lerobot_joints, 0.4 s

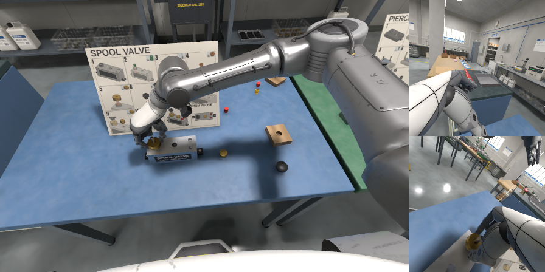R joints 82 31 -84 112 92 -45 -15, 473 123 86, 0 -2 -100, -32 95 -2, 20, tips 14 25 134, 17 74 135, 7 47 72, -11 44 63. L joints -30 81 58 144 -135 98 -57, 411 514 330, 75 6 -66, -7 -98 -17, 104, tips 9 10 133, 25 -112 135, 6 -113 135, -11 -113 131. Torso joints 740. Base. Head -6 54. Camera 125 -5 579, 58 -6 -81, -10 -100 0
{"right_j1.pos": 82.2, "right_j2.pos": 30.7, "right_j3.pos": -84.1, "right_j4.pos": 111.8, "right_j5.pos": 91.6, "right_j6.pos": -44.5, "right_j7.pos": -15.5, "right_grip.pos": 19, "right_thumb_x.pos": 14.3, "right_thumb_y.pos": 24.7, "right_thumb_z.pos": 134.2, "right_index_x.pos": 16.7, "right_index_y.pos": 73.8, "right_index_z.pos": 135.4, "right_middle_x.pos": 7.1, "right_middle_y.pos": 47.1, "right_middle_z.pos": 71.7, "right_ring_x.pos": -10.6, "right_ring_y.pos": 44.2, "right_ring_z.pos": 63.0, "left_j1.pos": -29.6, "left_j2.pos": 80.6, "left_j3.pos": 58.1, "left_j4.pos": 144.0, "left_j5.pos": -135.3, "left_j6.pos": 98.0, "left_j7.pos": -56.9, "left_grip.pos": 100, "left_thumb_x.pos": 8.8, "left_thumb_y.pos": 9.9, "left_thumb_z.pos": 133.1, "left_index_x.pos": 24.9, "left_index_y.pos": -112.5, "left_index_z.pos": 134.8, "left_middle_x.pos": 6.5, "left_middle_y.pos": -112.5, "left_middle_z.pos": 135.3, "left_ring_x.pos": -11.4, "left_ring_y.pos": -113.3, "left_ring_z.pos": 131.3, "t1.pos": 739.9, "forward.pos": 0.0, "left.pos": 0.0, "turn_left.pos": 0.0, "pan.pos": -5.7, "tilt.pos": 54.0}

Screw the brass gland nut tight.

{"right_j1.pos": 71.8, "right_j2.pos": 30.6, "right_j3.pos": -83.3, "right_j4.pos": 122.7, "right_j5.pos": 43.7, "right_j6.pos": -58.7, "right_j7.pos": 50.1, "right_grip.pos": 4, "right_thumb_x.pos": 15.3, "right_thumb_y.pos": 45.5, "right_thumb_z.pos": 129.1, "right_index_x.pos": 19.7, "right_index_y.pos": 52.1, "right_index_z.pos": 128.4, "right_middle_x.pos": 7.1, "right_middle_y.pos": 47.6, "right_middle_z.pos": 68.7, "right_ring_x.pos": -11.1, "right_ring_y.pos": 46.1, "right_ring_z.pos": 60.5, "left_j1.pos": -29.7, "left_j2.pos": 80.6, "left_j3.pos": 57.8, "left_j4.pos": 144.1, "left_j5.pos": -135.6, "left_j6.pos": 97.9, "left_j7.pos": -56.7, "left_grip.pos": 100, "left_thumb_x.pos": 8.8, "left_thumb_y.pos": 9.9, "left_thumb_z.pos": 133.1, "left_index_x.pos": 24.9, "left_index_y.pos": -112.5, "left_index_z.pos": 134.8, "left_middle_x.pos": 6.5, "left_middle_y.pos": -112.5, "left_middle_z.pos": 135.3, "left_ring_x.pos": -11.4, "left_ring_y.pos": -113.3, "left_ring_z.pos": 131.3, "t1.pos": 741.8, "forward.pos": 0.2, "left.pos": 0.1, "turn_left.pos": 0.0, "pan.pos": -5.6, "tilt.pos": 53.9}
